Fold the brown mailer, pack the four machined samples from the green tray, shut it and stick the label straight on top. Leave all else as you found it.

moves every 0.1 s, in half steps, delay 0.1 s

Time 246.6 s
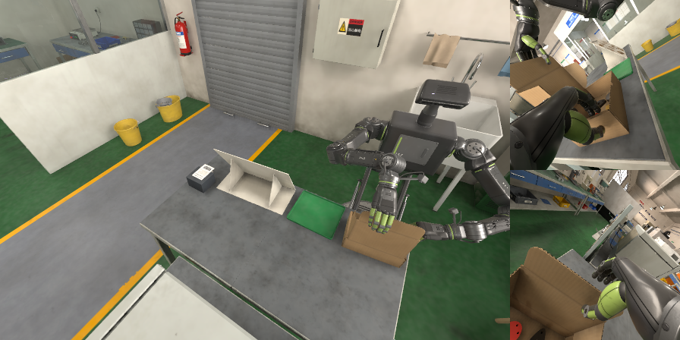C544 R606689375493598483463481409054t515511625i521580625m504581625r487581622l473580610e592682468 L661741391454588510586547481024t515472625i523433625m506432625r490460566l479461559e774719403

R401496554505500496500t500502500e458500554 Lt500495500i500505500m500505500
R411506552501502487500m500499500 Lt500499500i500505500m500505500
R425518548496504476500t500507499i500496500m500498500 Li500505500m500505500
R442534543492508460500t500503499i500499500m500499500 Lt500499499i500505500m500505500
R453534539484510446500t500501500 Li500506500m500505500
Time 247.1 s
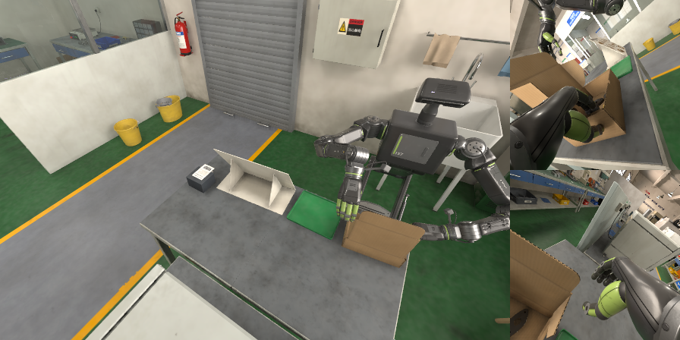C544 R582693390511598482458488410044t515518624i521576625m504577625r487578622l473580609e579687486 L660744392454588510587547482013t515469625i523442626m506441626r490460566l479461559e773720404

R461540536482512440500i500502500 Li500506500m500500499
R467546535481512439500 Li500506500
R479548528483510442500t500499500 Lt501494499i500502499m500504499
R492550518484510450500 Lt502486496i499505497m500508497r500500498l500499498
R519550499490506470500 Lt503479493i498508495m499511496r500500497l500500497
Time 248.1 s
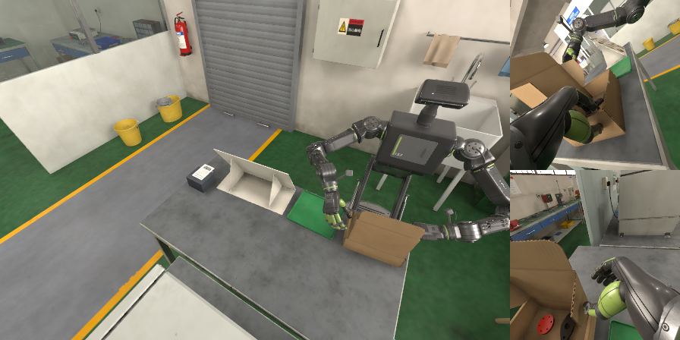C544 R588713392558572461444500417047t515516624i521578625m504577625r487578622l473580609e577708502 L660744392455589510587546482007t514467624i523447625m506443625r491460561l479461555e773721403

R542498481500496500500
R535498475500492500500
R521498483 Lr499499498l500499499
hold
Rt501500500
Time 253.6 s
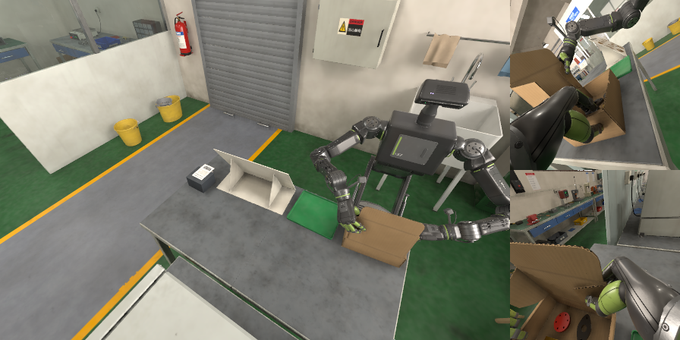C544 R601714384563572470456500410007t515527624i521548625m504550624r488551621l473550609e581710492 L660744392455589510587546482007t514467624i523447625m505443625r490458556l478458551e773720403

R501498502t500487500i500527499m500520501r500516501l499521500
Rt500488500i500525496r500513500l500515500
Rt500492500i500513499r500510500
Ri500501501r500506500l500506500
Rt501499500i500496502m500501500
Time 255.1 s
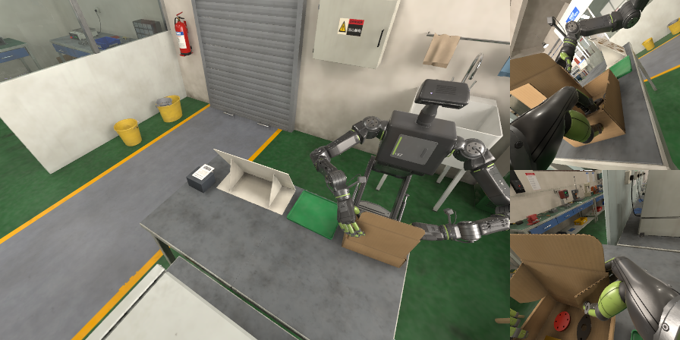C544 R601714385563572470456500410040t515517624i521571625m504571625r488571621l472574610e581710492 L660744392455589510587546482007t514467624i523447625m505443625r490458556l478458551e773721403

Rt501502501
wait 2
Lt505481493i499505498
Rt500501500
hold
R501498502t500500499
hold
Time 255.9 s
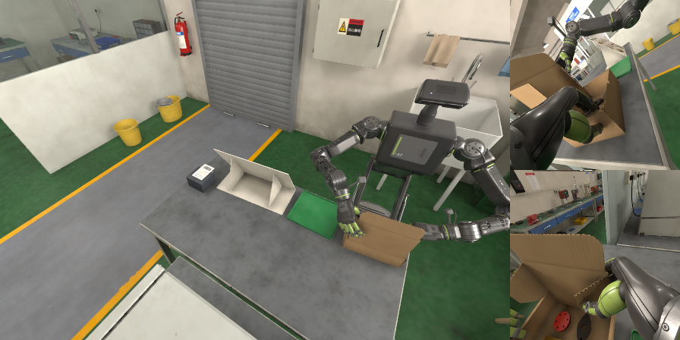C544 R601714385563572470456500410039t516518625i521571625m504571625r488571621l472574610e581710492 L660744392455589510587546482007t514467624i523447625m505443625r490458556l478458551e773721403

Rt500499500
R499496503
R500496504
Rt500501500
R498496505
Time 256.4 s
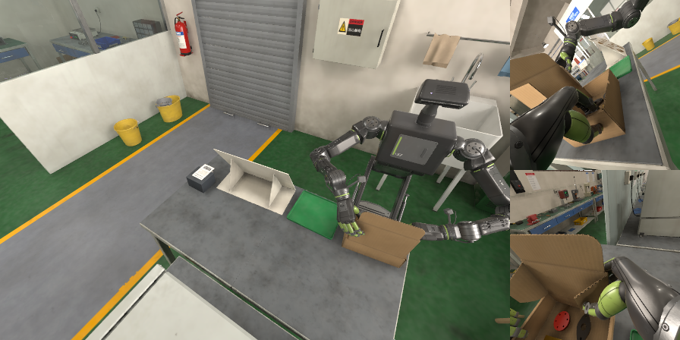C544 R600714385563572470456500410041t515516625i521571625m504571625r488571621l472574610e581710492 L660744392455589510587546482007t514467624i523447625m505443625r490458556l478458551e773721403

R495494509t500501500
R485490515
R470484521
R455476527
R445470534
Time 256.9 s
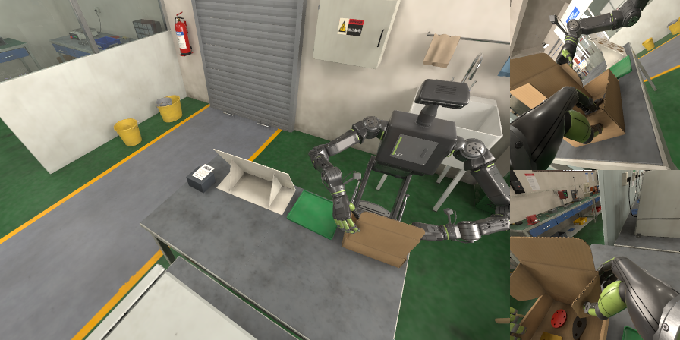C544 R594711389563572470456500410040t515516625i521571625m504571625r488571621l472574610e579708496 L660744392455589510587546482007t514467624i523447625m505443625r490458556l478458551e773721403

R438466539t500502500
R436464539t500505500 Lt504481494
R451472529t500506500
R477486514
R497496503
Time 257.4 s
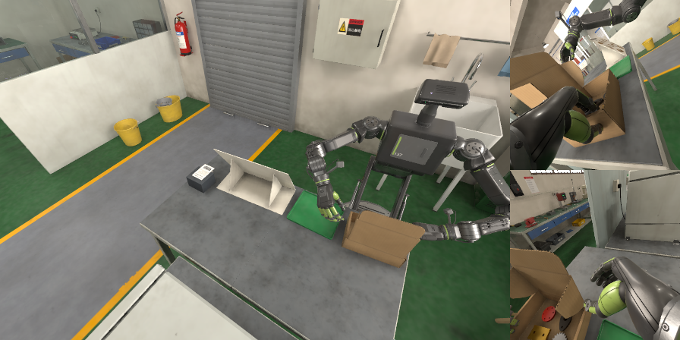C544 R581704397563571470456500410034t515522625i521571625m504571625r488571621l472574610e576704500 L660744392455589510587546482007t514467624i523447625m505443625r490458556l478458551e773721403

R503498501501500502500
hold
hold
R511476489505500524500t500489499i500511500m500512500r500512500l500511500
R520456475511500547500t500478500i500522500m500518501r500519501l500521498e500442459
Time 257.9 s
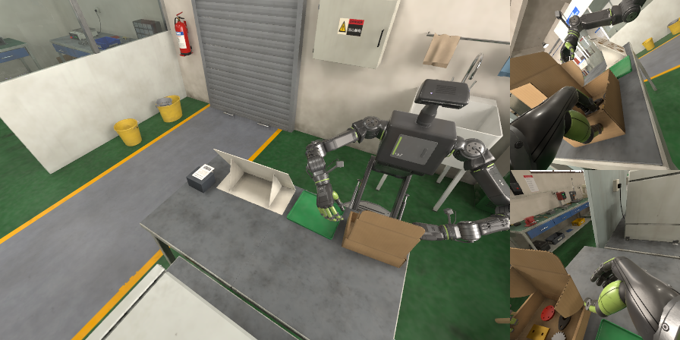C544 R581703396558576471456499410038t515521625i521573625m504574625r488574621l472576610e576702498 L660744392455589510587546482007t514468624i523447625m505443625r490458556l478458551e773721403

R527446467514498559500m500518500
R526452470514498559500m500512500r500512500
R529456471514500559500
R533462471513500557500
R545466466508500546500
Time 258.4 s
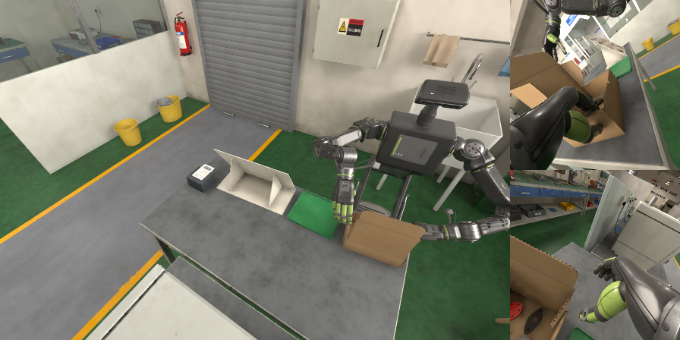C544 R585693389515597482460490409077t515501625i521593625m504593626r488593622l473593608e579688487 L660744392455589510587546482007t514467624i523447625m505443625r490458556l478458551e773721403

R558472461504500535500
R573486457499500520500
R585498454495500509500
R588508455493500503500
R582516462494500500500e535502459
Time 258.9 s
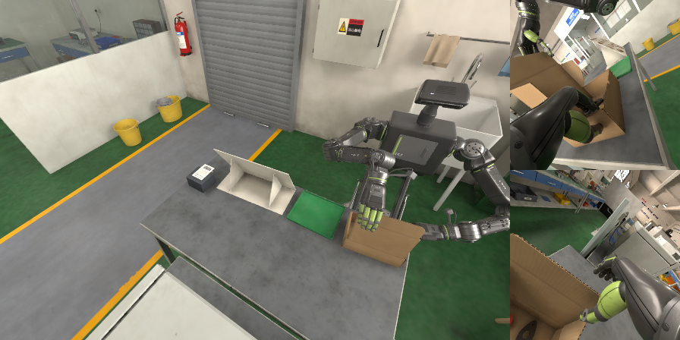C544 R604689376493598483463481409078t515500625i521593625m504593626r487594622l473593608e590681469 L660744392455589510587546482007t514467624i523447625m505443625r490458556l478458551e773721403

R554534478499500498500
R525546492504500498500
R504534500
hold
R500498504
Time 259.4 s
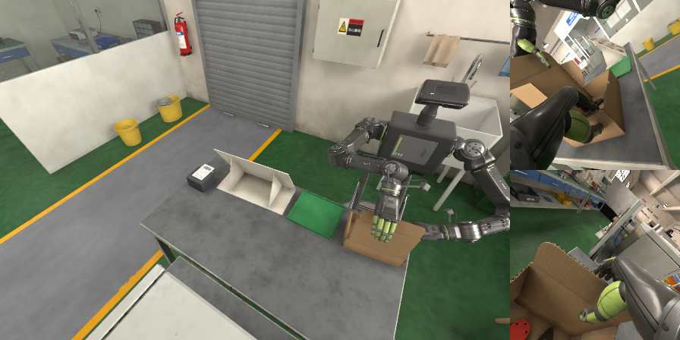C544 R611697372493598484463482409078t515500625i521593625m504593626r487594622l473593608e593684466 L660744392455589510587546482007t514467624i523447625m505443625r490458556l478458551e773721403

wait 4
R499498503
hold
hold
R499506503502500499500
R500514500
R500516500504500498500
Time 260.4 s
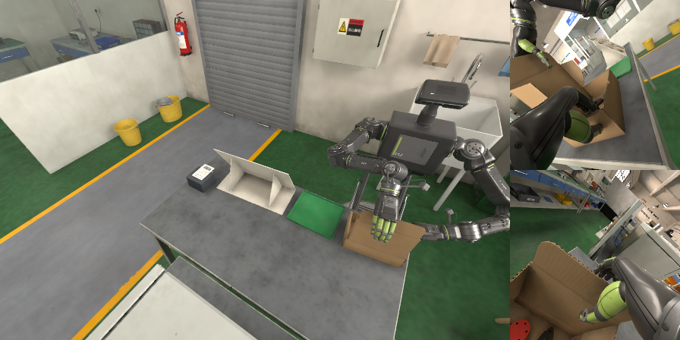C544 R611699372494599485463483409078t515500625i521593625m504593626r487594622l473593608e593685466 L660744392455589510587546482007t514467624i523447625m505443625r490458556l478458551e773721403

R500516500
R500516500502500499500
R500514500
R501508502490500502500
R502500504481500506500
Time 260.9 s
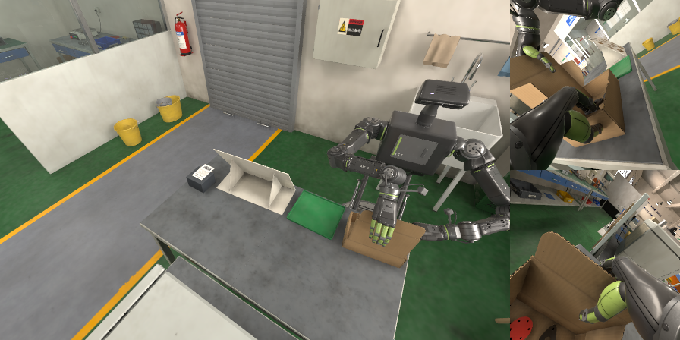C544 R611703372494599486463485408078t515500625i521593625m504593626r487594622l473593608e593687466 L660744392455589510587546482007t514467624i523447625m505443625r490458556l478458551e773721403

R500496504476500510500
R502498504474500511500
R502498506475500508500
R502500506477500507500
R500500504479500507500e488516518
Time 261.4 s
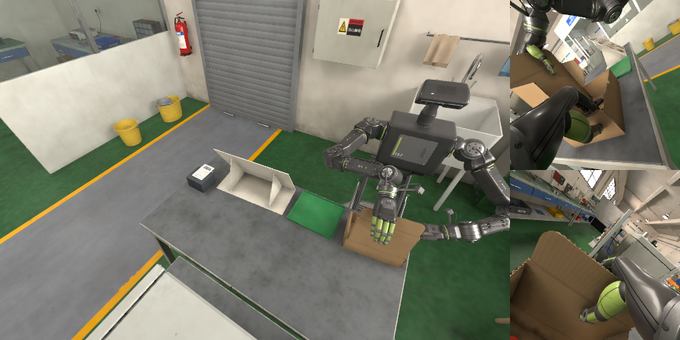C544 R612702371486593467465464413078t515500625i521593625m504593626r487594622l473593608e590692471 L660744392455589510587546482007t514467624i523447625m505443625r490458556l478458551e773721403

R502502504479500507500
R502502504479500507500
R500502504479500507500t500503500
R500504504476500505500
R500506504476502505500t500505500
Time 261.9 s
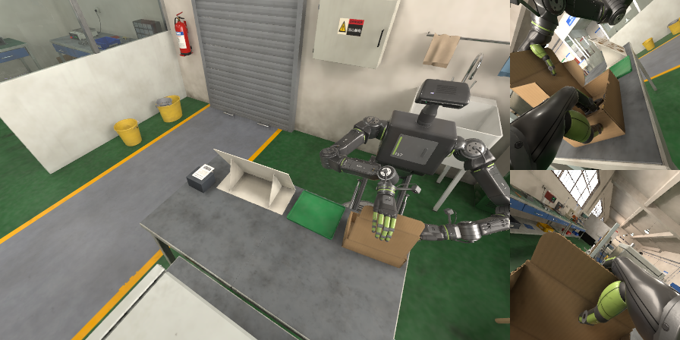C544 R612701372480585451469447421081t515497624i521593625m504593626r487594622l472593608e587696475 L660744392454589510587547482007t514467624i523447625m505443625r490458556l478458551e773721403

R500508504475502508500t500506500
R502510504473500509500t500506501
R503516507472500510500
R503524512469502509500t501506501e499548524
R503536512473502507500e499546524
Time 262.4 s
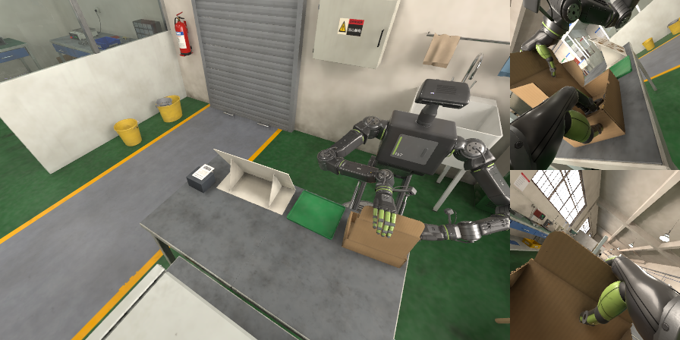C544 R613700373472569433475427436078t514500624i521593625m504593626r487594622l472593608e586705480 L660744392455589510587546482007t513467624i523447625m504443625r490458556l478458551e773721403

R503544507480500504500l500502499e503548523 Lt504481493i499506497
R500544504484500502500t500498500e506544519
R499538503487500501500t500497500
R498538501491500499500t500497500
R497536499494500500500
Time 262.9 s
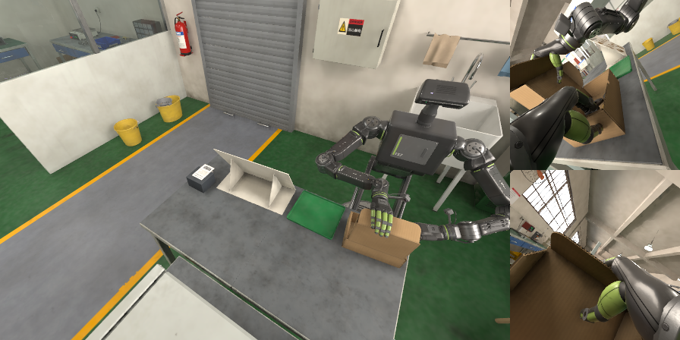C544 R614708374469558425479419446076t515502625i521593625m504593626r487594622l473592608e587712483 L660744392455589510587546482007t513467624i523447624m504443625r490458556l478458551e773721403

R497524499
Rt500499500
hold
R498506501
Rl499502499 Lt503486496i499504499m501511495
Lt501495499i500501500m501504499
Lt500501500i500499500m499499500
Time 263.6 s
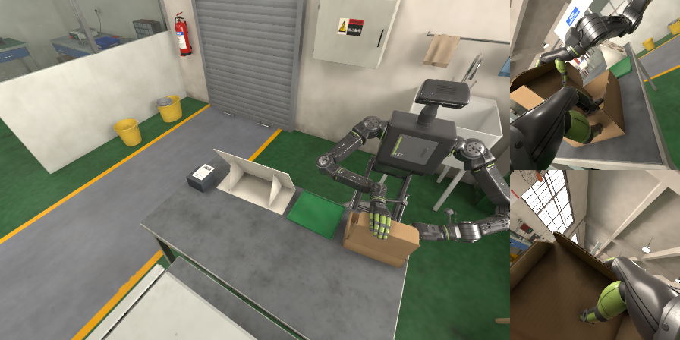C544 R614712374468556423480417448078t515500625i521593625m504593626r487594622l473595607e587716484 L660744392454588510587547482008t514468624i524447625m506443625r490458556l478458551e773721403

Lt500503500i500497500m499497500
Lt500505499i500495499m499495499
Lt501516500i500479500m500482499r500500503l500502504
Lt501526500i500474501m500472500r500501504l500501503
Lt501526501i500469501m501477501r500500505l501502506
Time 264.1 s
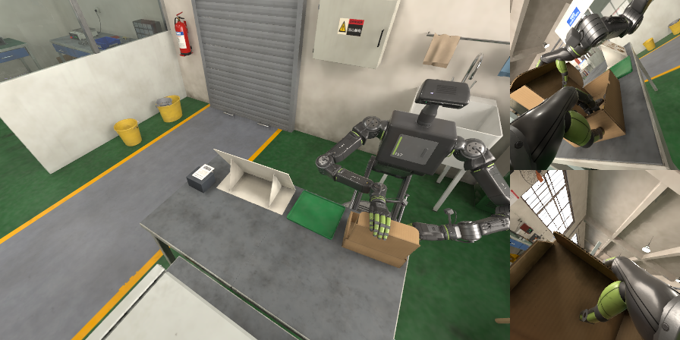C544 R614712374468556423480417448078t515500625i521593625m504593626r487594622l473595607e587716484 L660744392454588510587547482032t514479624i524433625m504430625r490458558l478460553e773721403

Lt501516500i500479500m501482500r500501504l501501503
Lm501491500r500500503l500500502
Ll500500502
Rl498502499 Lr500500502
Lm501500500
L500496500r500500502l500500502
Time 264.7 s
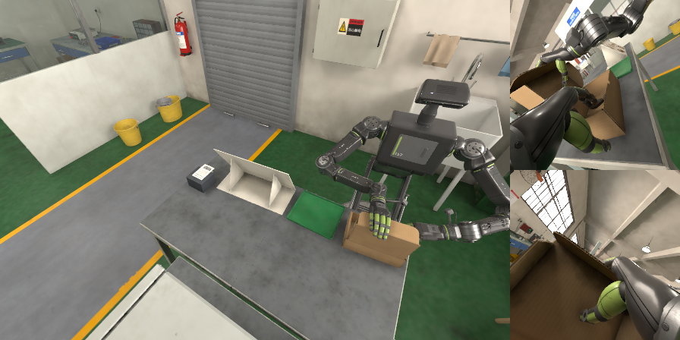C544 R614712374468556423480417448078t515500625i521593625m504593626r487594622l472595607e587716484 L660744392454588510587547482078t515500624i524407625m506407626r490459564l478461558e773721403

Lr500501501
L499496503r500501501
L501492502r500501501l501500500
L512468497
L524444490
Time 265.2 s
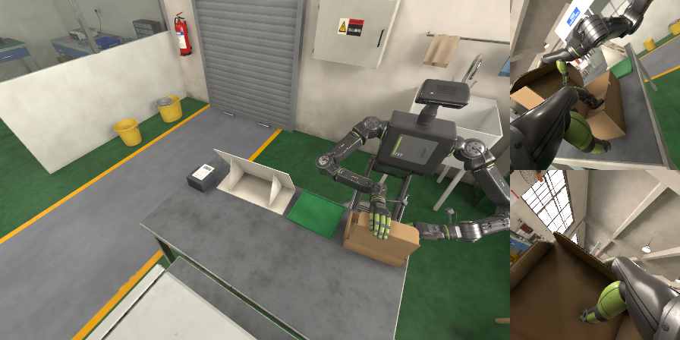C544 R614712374469556423480417448078t515500625i521593625m504593626r487594622l472595607e587716484 L660742391454588510587547482078t515500624i524407625m507407626r490460566l479461559e773720403

L530428483504496498500
L534424477512488497500e524456490
L538418467522478495500e529450492
L541412457532468493500e528450495
Rl499502498 L540408451536464492500e524448495
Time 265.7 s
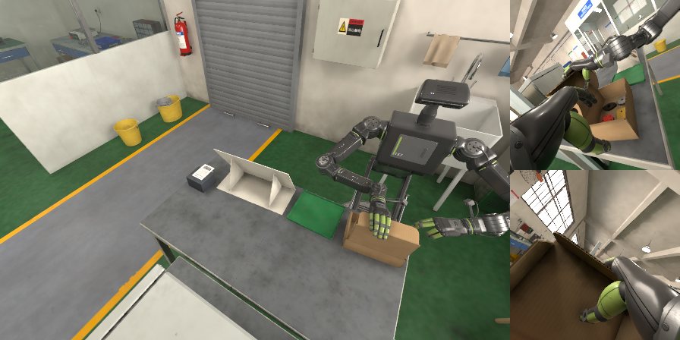C544 R614712374469556423480417448078t515500625i521593625m504593626r487594622l472595607e587716484 L670723384455588514589546498078t515500624i524407625m507407626r490460566l479461559e779711401

L536410451534464493500
Rl499503498 L505414450527466497500
L469420450520470501500
Rl499503498 L438430454512474502500
Rl499503498 L422438457506476504500
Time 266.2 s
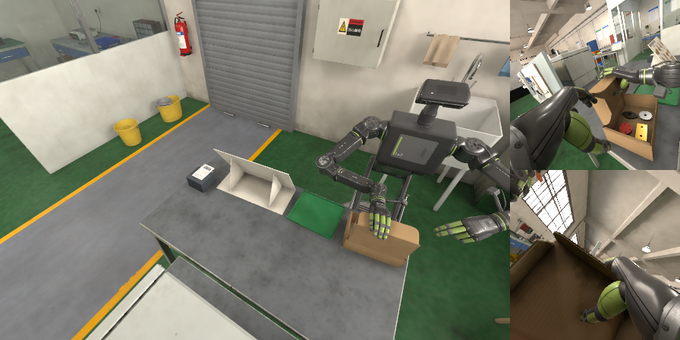C544 R614712374469556423480417448078t515500625i521594625m504593626r487594622l472596607e588716484 L668698369451585522584538539078t515500624i524407625m507407626r490460566l479461559e775698396

L415442457502478506500
L416446459500478506500
L412456476500482504500e421470481
L408472497499488503500e423474486
L409490520499492503500e432482491
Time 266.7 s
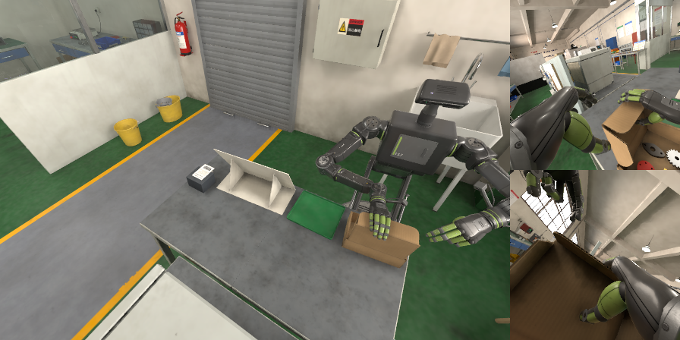C544 R614712374469556423480417448078t515500625i521594625m504593626r487594622l472596606e588716484 L648687361446582515575540552078t515500624i524407625m507407626r490460566l479461559e758691390

L417508534
L443520530
Ri499499501 L468528517
R498502501499500498500l498503498 L490532508
Ri499498501l498503498 L498530505
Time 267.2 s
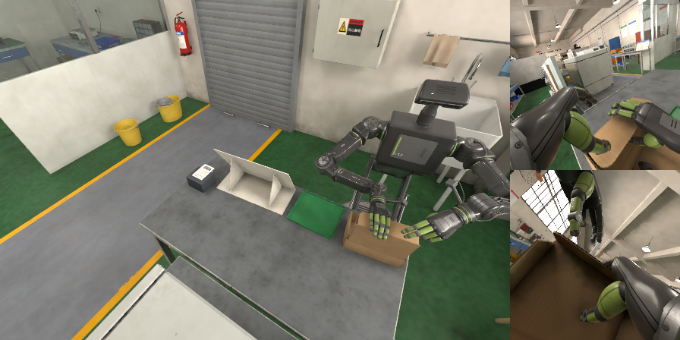C544 R614712374469556423480417448079t515500625i521595626m504593626r487594622l472597606e588716484 L632692366445582514573541554078t515500624i524407625m507407626r490460566l479461559e745691390

R498504501i500497500l498503498 L501518502
hold
hold
Rl499502498
R500498504t500504500i500499500m500494500r500495500l500501499
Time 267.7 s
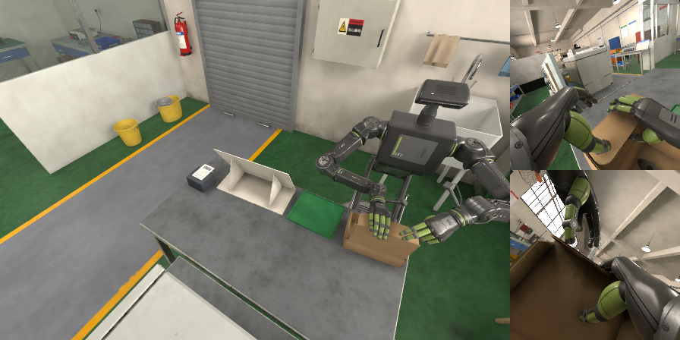C544 R614712374469556423480417448078t515500625i521594625m504593626r487594622l472597606e588716485 L632693366444582514573541554078t516500624i524407625m507407626r490460566l479461559e746693390

R507484521t500511500i500501500m500488500r500489500l500499500
R514466540502500499500m500488500r500489500
R515454552507500497500t500510500m500488500r500489500e481472512 Lt498499500
R510454556513500495500t500509500r500503500e477460512 Lt497499500
R500458556522500491500t500509500m500501500
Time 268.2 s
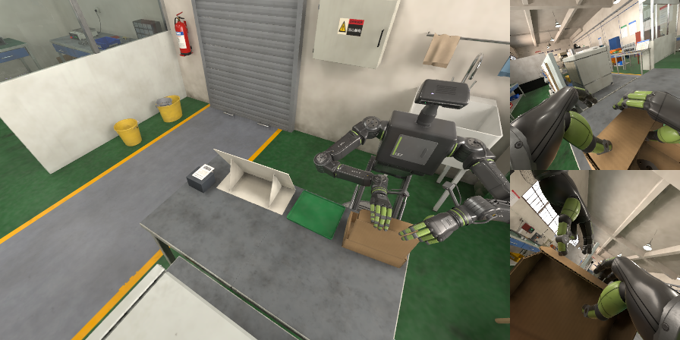C544 R616706382470559425478419445060t515512625i521594625m504579626r488581622l473593608e585714487 L632693366444582514573540554079t518501624i524407625m507407626r490460566l479461559e745692390

R488466555531498487500t500500499i500498500m500498499r500499499l500498501 L501504502t495499500
R465472556531492481500t501510498i500490500m500494498r500499499 L502508506
R439482558531486474500t500502500i500496500m500494500r500496500l500495501 L505510511t495500500
R420488559528482469500i500489500r500495500l500488501 L506512515
R412492558525482466500t500499501i500489500r500490500l500488500 L507514517t495502500
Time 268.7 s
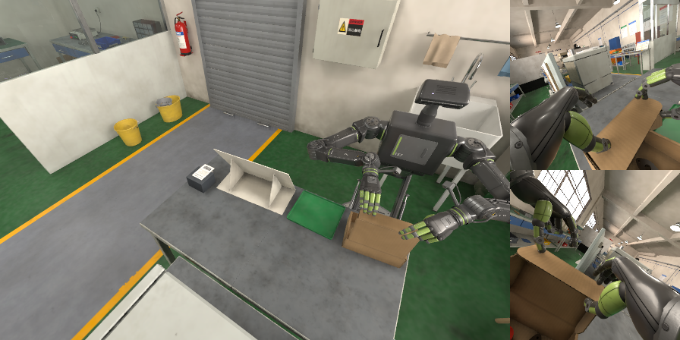C544 R607700398487581442470441425044t515521624i521588626m504573625r488583622l473588609e576701498 L633694368444582514573541554076t516498625i524407625m507407626r490460566l479461559e746693390

R408494555522482465500i500489500r500495500l499490500 L507514517
R407496552523480462500t500502500i500499500m500499500r500495500 L508514514t496503499
R407504543524480460500t501516496i500495499m500495498l500498500 L507514512
R414514527524480460500t500501500i500495500m500500499 L505514513
R435536490521484461500t500504499i500494499m500499499 L493512514495498498500t497503499
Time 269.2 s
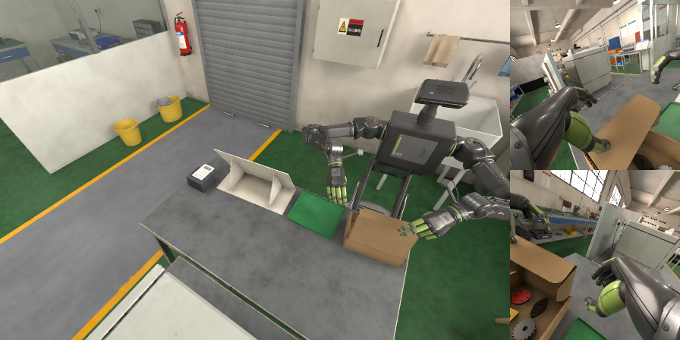C544 R581701413530588464469473409028t516529623i521574625m504570624r488573621l473575609e571693523 L634696372444582514573541555077t515499624i524407625m507407626r490460566l479461559e749694390

R460558451519490466500t499492501i500498500m500503501e505516433 L478508515490496496500
R475572430518494471500 L469506519489494494500
R479572424517496473500t500495501 L467504520489494494500
R482572425515498474500 L467502520487494495500
R485568428514498477500 L469502519487494495500t500499501
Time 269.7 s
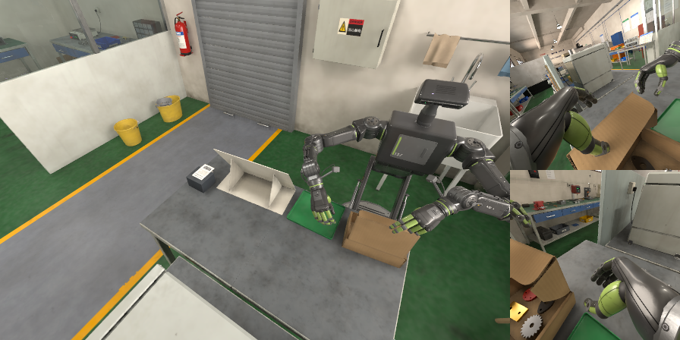C544 R574716398555581479471495404036t515521624i521573625m504573625r488573621l473575609e574697505 L628697376448586504573541554080t512502624i524407625m507407626r490460566l479461559e744693390

R492558438511498480500 L475502517488494496500t501499501
R499544451511500485500 L480502515490496498500t502498501e475492502
R503540460510500487500 L482500514492496497500t502497501e481488501
R514540462507500491500 L480500515492496497500t502496501e471494503
R537544465 L474500515490496496500e467496505
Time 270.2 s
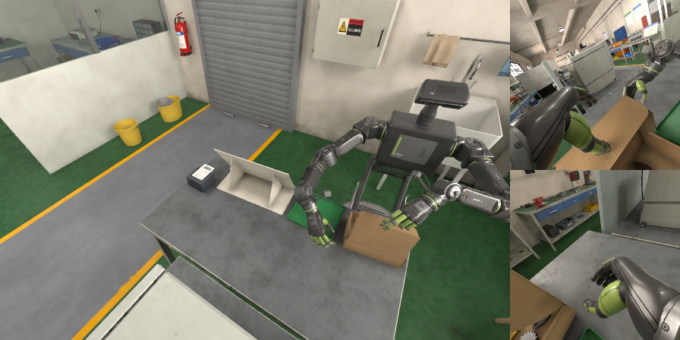C544 R573730384568572488473509404037t515521624i521573625m504573625r488573621l473575609e584698480 L621697379452588495573543554080t514502624i524407625m507407626r490460566l479461559e736690390

R557542466 L470500517487494495500t502497500
R568542470500500500500 L467500520487494495500t502497500
R570538471 L467500520489494494500
R573540472 L467500520487494495500
R564534476 L472500516490494496500
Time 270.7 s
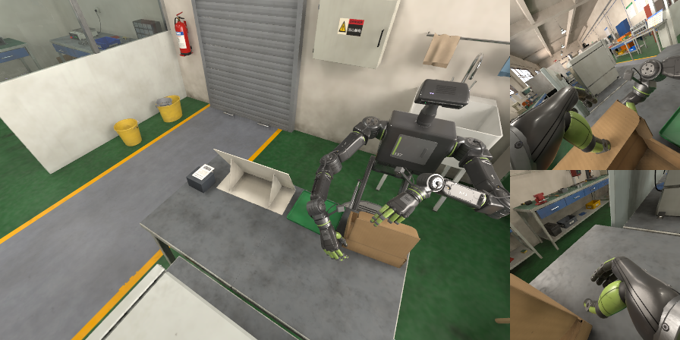C544 R591743374569571489474511404037t515521624i521573625m504573625r488573621l473575609e591706473 L612697383458589482572545553077t515499625i524407625m507407626r490460566l479461559e723687393

R534516488 L487500510
R512502497 L497500503498498501500
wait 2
R501496502
Lt501500500
hold
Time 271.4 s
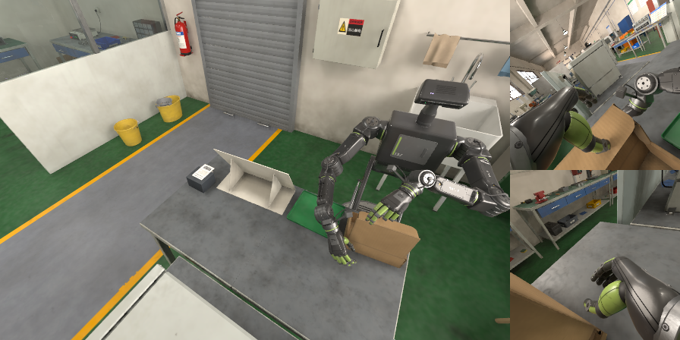C544 R595746372569572489473511404037t515521624i521573625m504573625r488573621l473575609e592708473 L610697384460589479572545553077t515499625i524407625m507407626r490460566l479461559e721686394

R503496501
hold
Lt500501500
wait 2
R505496507
R507496512 L504502500
R507498517 L506502504
R506498519e485502521 L508504510
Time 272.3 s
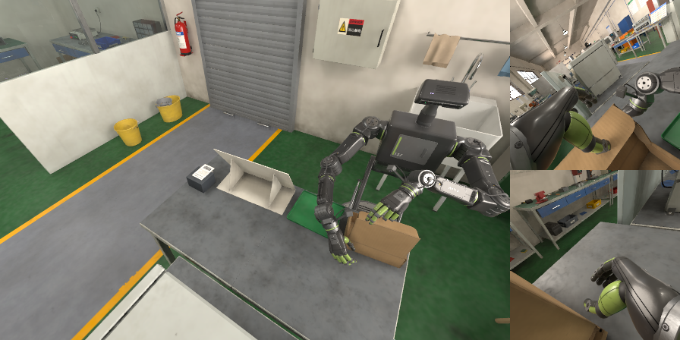C544 R596745373569572489473511404037t515521624i521573625m504573625r488573621l473575609e591709474 L610697385460589479572545553078t515500624i524407625m507407626r490460566l479461559e721686394

L511508517
R502496506 L515512522
L518518527
L519522531
Rt500498500 L519526535t499501499e512514497
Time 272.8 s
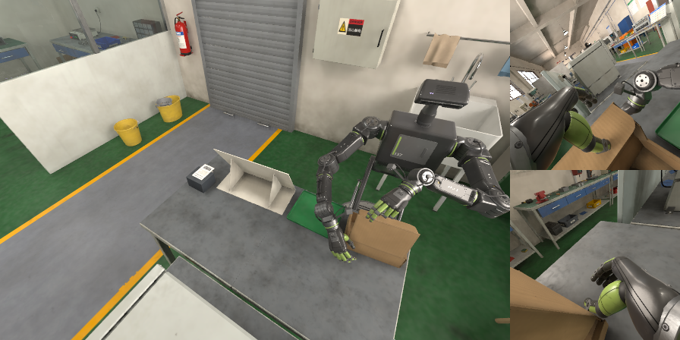C544 R596745376569571489473511404036t515522624i521573625m504573625r488573621l473575609e589709478 L613700390459589479572545553077t516499625i524407625m507407626r490460566l479461559e723689393

L520530537
L521534535t499502499
Rt499498500 L520538533t500501500
L517550530
Rt500497500 L513558527501502497500t500499501m500509501
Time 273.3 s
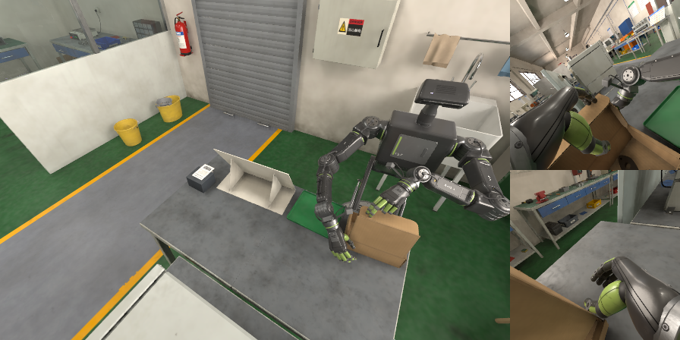C544 R596745376569572489473510404035t515522624i521573625m504573625r488573621l473575609e589709477 L617705398458588477571548552083t515500624i524406625m507399624r490460566l479461559e725693393

L509564522503502497500m500515502
L507566517504500494500m499519502e504532505
R503500501 L506562510506500493500m499518502e502526506
Rt502494501 L504570505507500491500m498520503e504526505
Rt502492501 L502576499509498490500m498522504e504528505
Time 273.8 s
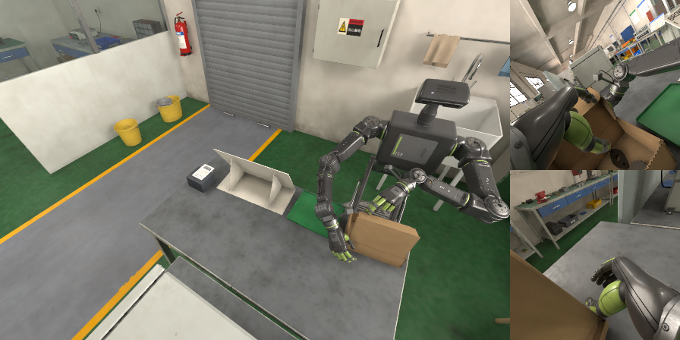C544 R596745376569572489473510404032t513525624i521573625m504573625r488573621l473575609e590709477 L620712405452584474568554549083t515499625i524407625m508397622r490460566l479461559e727700393

Rt503490501 L499580492m497523505
Rt504488501 L497584486513498484500m496525505
Rt504485501 L494586485m496527506
R496504495t505482502 L494502496500500500500t500501500i500499500
Rt506479502 Lm495527507
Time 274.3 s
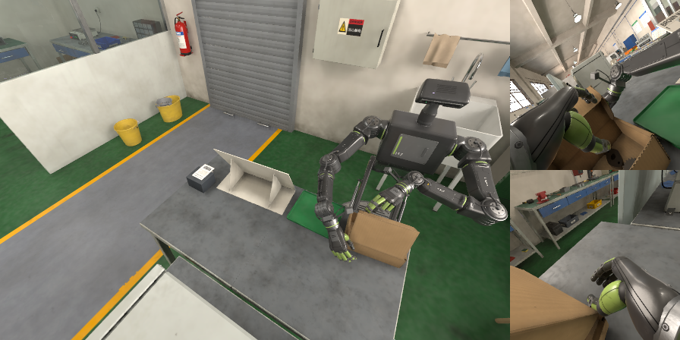C544 R596745376569572489474510404026t513531623i521573625m504573625r488573621l473575609e590709476 L622716408446579471565561546081t515499625i524407625m510400621r490460566l479461559e729706394

Rt505483501
Lm497506501
Rt501490500 Lm497499501
R502498506500500500500t500490500 L504520488m496495501
Rt500490500 Lm496493501
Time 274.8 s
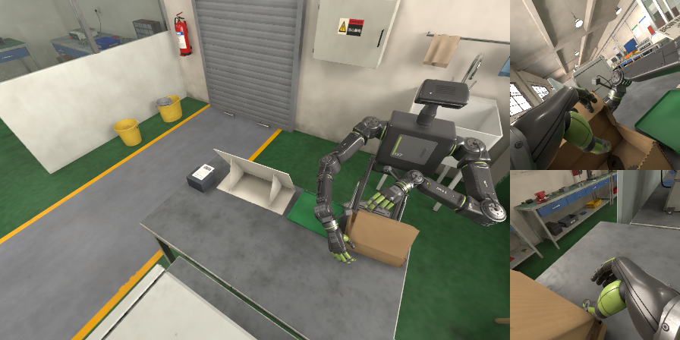C544 R595745375569571489473510404038t517519625i521573625m504573625r488573621l473575609e590709476 L620713408444577470564563544071t515500625i524406625m506422626r490460566l479461559e728706394

R502498504t499490500 Lm497493501
Lm497494501
Rt499491500 Lm498496501
L499518492506498493500m498498501
Rt499492500
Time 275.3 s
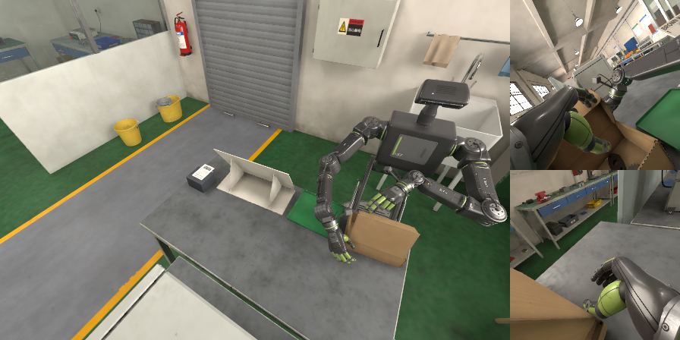C544 R596745375569571489474510404038t516519625i521573625m504573625r488573621l473575609e590709476 L621714407445578469564563545080t515500625i524406625m504404625r490460566l479461559e729705394

Lm500504502
Lm500507502
Rt499493500 Lm500508501
Lm501510501
L498516501504500494500m501511501
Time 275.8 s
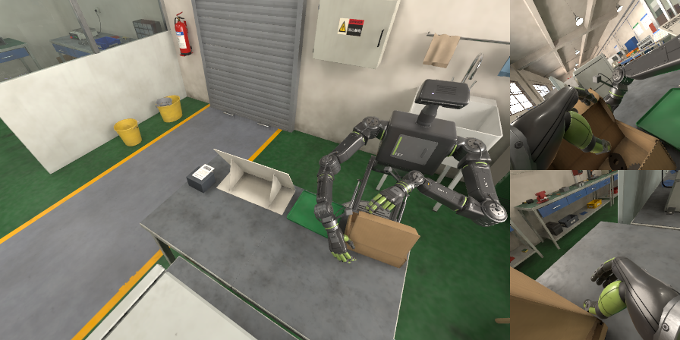C544 R596745375569571489474510404038t515520625i521573625m504573625r488573621l473575609e590709476 L621714407445578469564563545082t515500625i524406625m504400625r490460566l479461559e729706394

Rt499493500 L502518504502500495500m501510501
L502520506498500496500m501510501e500500500
Rt499494500 L502522506497500499500m501508501
R500500504 L502522506497500499500
Rt499495500 L502522506497500499500
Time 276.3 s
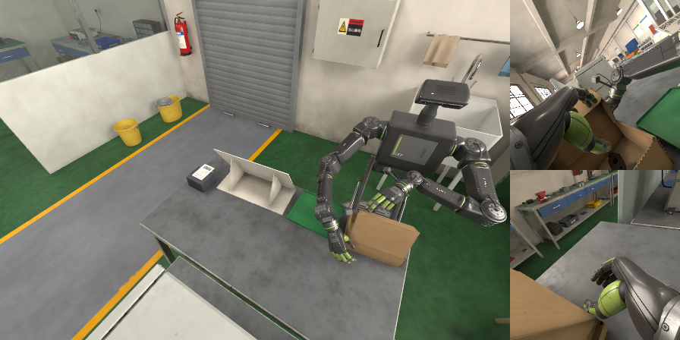C544 R596745375569571489474511404038t515519624i521573625m504573625r488573621l473575609e590709476 L622715409444576467563565542079t515500625i524406625m506407625r490460566l479461559e729706394

L502522504497500497500m500504502
Rt499496500 L502522504497500497500m500503502
L502524504496500500500
L502524504496500500500m500502501
L502524504497500497500
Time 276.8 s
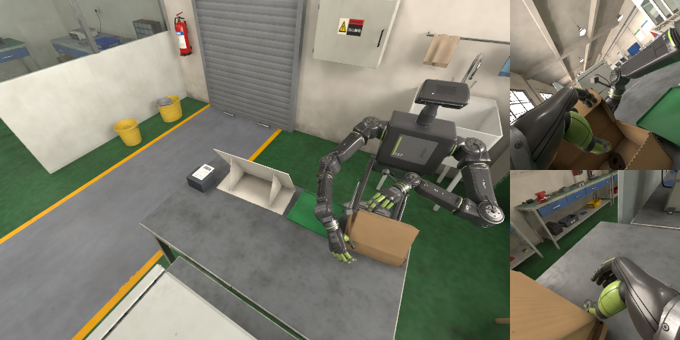C544 R596745375569571489474510404038t515520624i521573625m504573625r488573621l473575609e590709476 L623718411441571462560570538079t515500625i524406625m506408626r490460566l479461559e730710395

Rt499496500 L502522504497500497500
Rt499497500 L500522504495500498500m500503501
L499520503497500499500
L500516500499500498500
Rt499498500
